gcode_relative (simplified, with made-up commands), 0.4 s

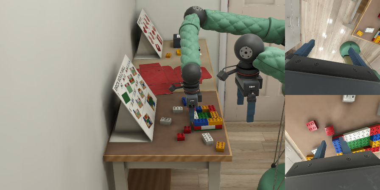R 685 220 77, 0 0 -100, -6 -100 0, 43. L 561 612 312, 0 0 -100, 0 -100 0, 110. Camera 870 1673 894, 2 -90 -43, -100 1 -6

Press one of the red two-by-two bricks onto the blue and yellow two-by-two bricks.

T1 G91 G1 X16.7 Y4.0 Z-44.0 A0.1 B0.0 C-1.7 S43.5
T2 G91 G1 X0.4 Y-0.4 Z0.0
